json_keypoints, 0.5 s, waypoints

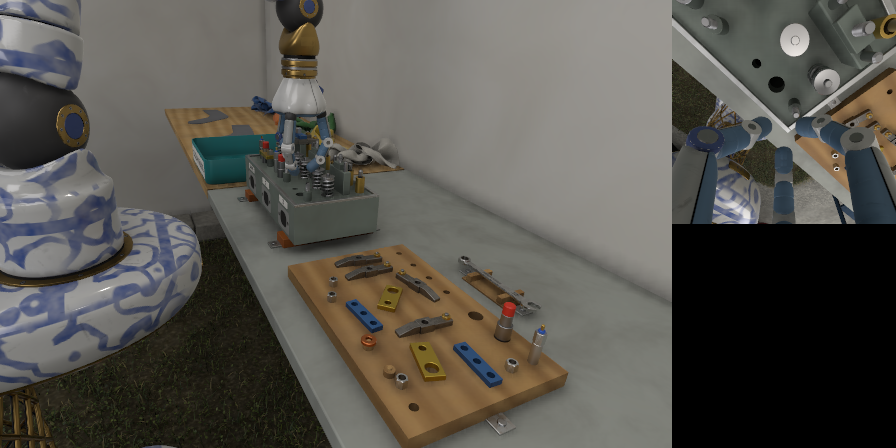R 423 104 143, 0 -1 -100, 30 -95 1, 27, tips 0 -22 147, 18 10 146, -19 10 147. Base. Camera 163 -577 354, 41 82 -41, 90 -43 4
{"arm": {"points": [423.4, 105.7, 262.9, 416.2, 126.1, 142.6, 430.3, 81.7, 143.2], "thumb": [0.0, -21.5, 146.7], "index": [18.2, 10.5, 146.4], "middle": [-18.6, 10.5, 146.8]}, "base": [0.0, 0.0, 0.000]}

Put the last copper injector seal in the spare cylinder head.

{"arm": {"points": [405.1, -77.2, 224.4, 403.4, -55.0, 104.2, 406.5, -101.6, 104.7], "thumb": [0.0, -21.8, 146.6], "index": [18.1, 10.7, 146.5], "middle": [-18.7, 10.9, 146.1]}, "base": [-0.1, 0.1, 0.000]}
